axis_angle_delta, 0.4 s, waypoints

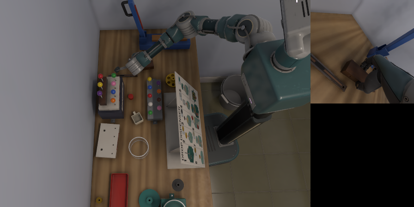R 462 -402 27, -22 0 -97, -3 -100 1, 36, tips 15 20 124, 24 71 126, 6 71 125, -10 40 65, -21 39 59. Camera 514 282 1268, -7 -33 -94, -98 19 1

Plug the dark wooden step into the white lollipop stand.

position: 0.1 0.0 0.5; rotation: 0.61 -0.80 0.01 1.4; gripper: 2.0; thumb: 0.2 2.1 -0.5; index: -0.1 -1.1 -0.3; middle: 0.0 -1.0 -0.3; ring: 0.0 0.0 -0.4; little: 0.1 0.1 -0.3
